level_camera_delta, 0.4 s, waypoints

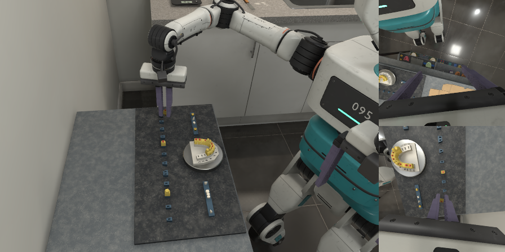R -61 637 717, 0 100 0, -99 0 12, 13. L 319 490 293, 0 100 0, 51 0 -86, 128. Camera 1584, 2 70 72, 100 -3 0

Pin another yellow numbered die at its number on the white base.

R553480432500554500495 L500500500
